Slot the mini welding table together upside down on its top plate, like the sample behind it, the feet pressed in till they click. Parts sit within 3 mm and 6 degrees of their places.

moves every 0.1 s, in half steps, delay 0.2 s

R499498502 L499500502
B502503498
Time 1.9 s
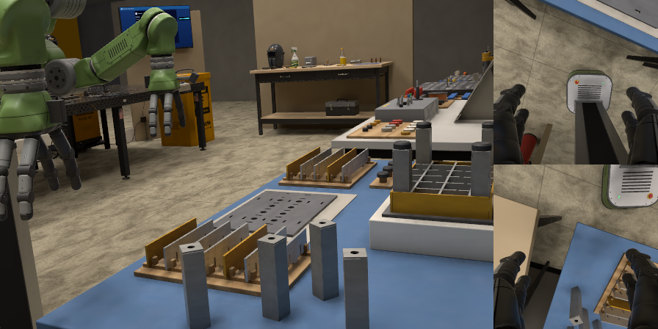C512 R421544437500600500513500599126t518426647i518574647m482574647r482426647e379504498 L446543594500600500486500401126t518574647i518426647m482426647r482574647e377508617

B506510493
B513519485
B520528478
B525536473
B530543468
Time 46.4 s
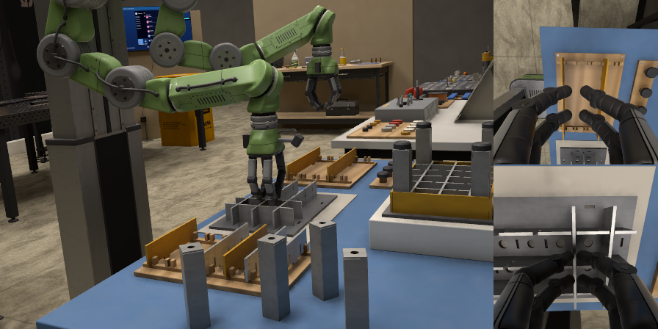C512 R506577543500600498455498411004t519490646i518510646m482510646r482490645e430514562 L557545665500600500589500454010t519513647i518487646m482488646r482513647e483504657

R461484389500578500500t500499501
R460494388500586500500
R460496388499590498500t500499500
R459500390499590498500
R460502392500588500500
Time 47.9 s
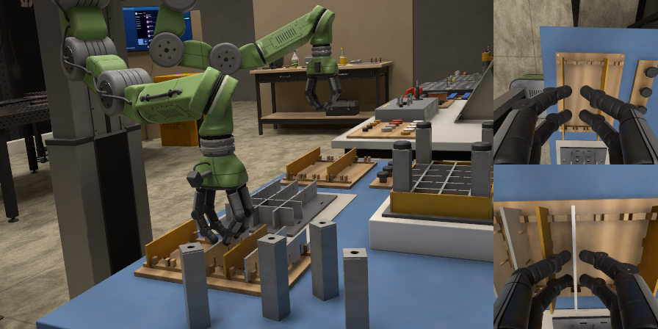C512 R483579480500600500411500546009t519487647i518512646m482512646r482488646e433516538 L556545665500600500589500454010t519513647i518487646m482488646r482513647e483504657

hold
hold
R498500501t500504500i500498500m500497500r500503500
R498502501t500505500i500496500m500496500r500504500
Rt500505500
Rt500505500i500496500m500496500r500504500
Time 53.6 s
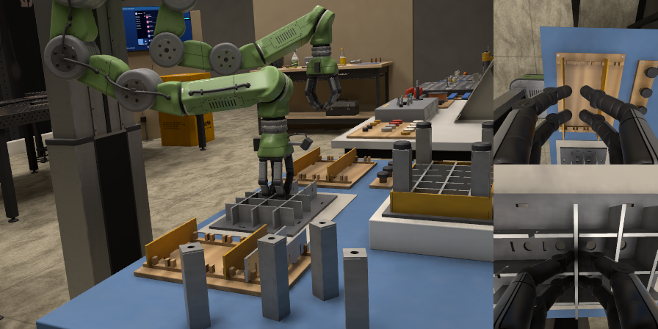C512 R512583555499600498456498410000t519494645i518507645m482507645r482494645e435517564 L556545665500600500589500454010t519513647i518487646m482488646r482513647e483504657

R497498499t500499500i500499500m500499500r500501500
R497496499i500501500m500501500r500499500
R497494499t500499500i500501500m500501500r500499500
R499474498t500499499i500501499m500501499r500499499
R497454492500504500500t500499499i500501499m500501499r500499499
R492450462500514500500t500499499
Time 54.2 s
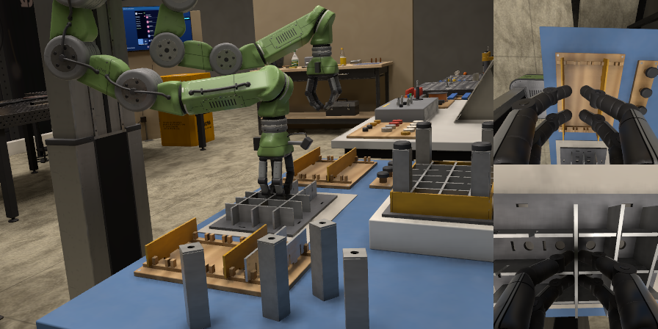C512 R512582555499600498456498410002t519492646i518510646m482509646r482491646e435516564 L557545665500600500589500454010t519513647i518487646m482488646r482513647e483504657

R487458429500528500500t500497501i500502501m500502501r500497501
R486470399500546500500t500497501i500502501m500503501
R486482380499560498500r500497501
R482492375499568498500t500498501i500501501m500502501
R482496375500574500500
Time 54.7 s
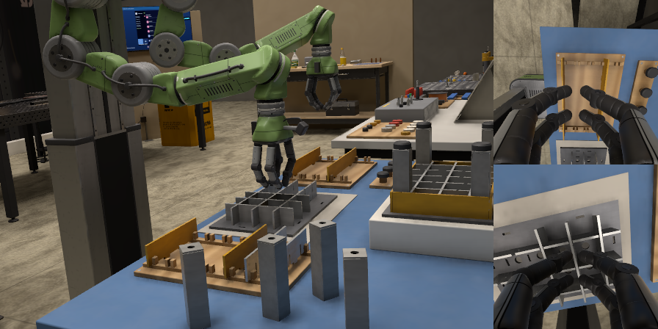C512 R510571538499600498434498425007t519489646i518512646m482511646r482489646e436513560 L556545665500600500589500454010t519513647i518487646m482488646r482513647e483504657

R482498375500578500500
R484498377499578498500
R482500375499578498500
R482502375499574498500
R482504378499568498500
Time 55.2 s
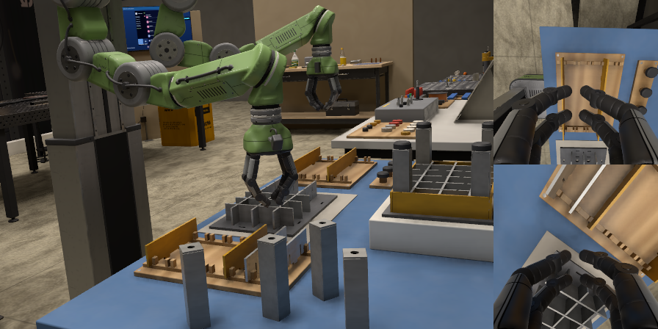C512 R505570504499600500401499486009t519487647i518512647m482513647r482487646e440512547 L556545665500600500589500454010t519513647i518487646m482488646r482513647e483504657

R485508386497562499500
R488514405497548499500
R491520432499532498500
R493526464499518498500
R498530489497508499500
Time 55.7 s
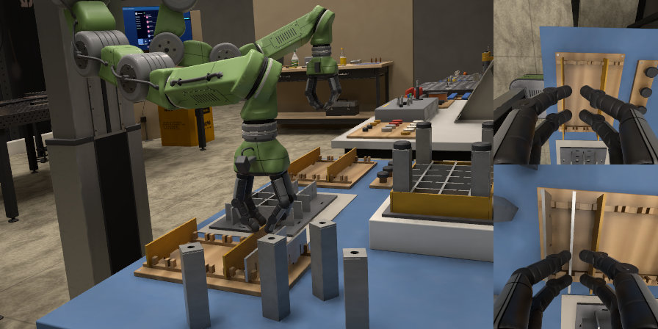C512 R502573474500600501409499541009t519487647i518512647m482513647r482487646e446508529 L556545664500600500589500454010t519513647i518487646m482488646r482513647e483504658

R499526503
R499518503
R499508503
hold
R498500501
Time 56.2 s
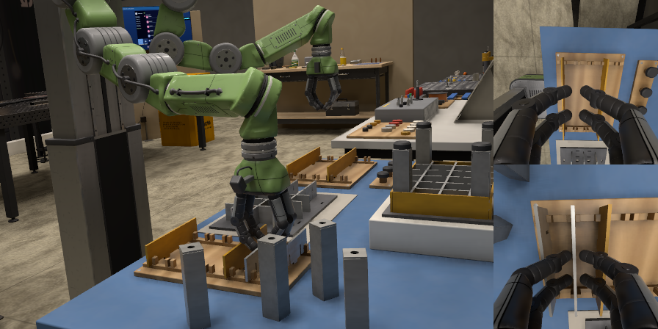C512 R501580471500600500411500546009t519487647i518512647m482513647r482487646e448508526 L556545665500600500589500454010t519513647i518487646m482488646r482513647e483504657

hold
Rt500503500i500497500m500497500r500502500
R498500501t500505500i500495500m500495500r500505500
R498502501t500505500i500494500m500495500
Rt500505500i500494500m500494500r500505500
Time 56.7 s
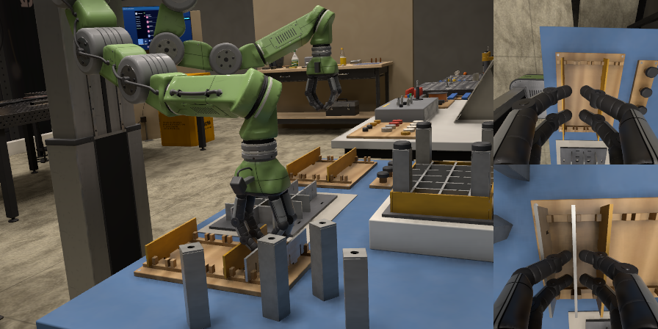C512 R501580471500600500411500546007t519489647i518511647m482512647r482488646e448509526 L556545665500600500589500454010t519513647i518487646m482488646r482513647e483504657

Rt500501500i500499500m500495500r500505500
Rt500513493i500481490m500482490r500518491
Rt500525484i500465476m500466476r500534477
R498496501t500533476i500455462m500456462r500544463
R498484501t500532478m500457464r500542465
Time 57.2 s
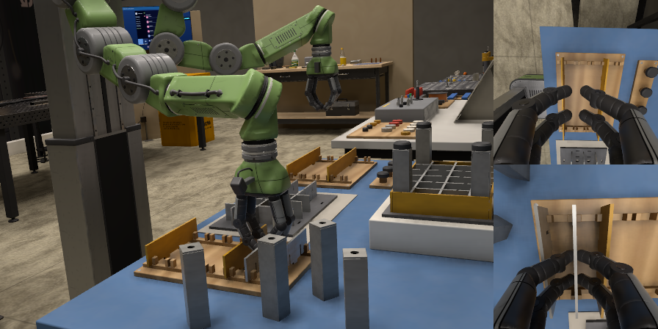C512 R501580471500600500411500546000t519493646i518507647m482507647r482492647e448509526 L556545665500600500589500454010t519513647i518487646m482488646r482513647e483504657

R499462503i500456464
R500442507t500530479
R503434534500494500500r500541467
R510436566500484500500
R515452595500470500500
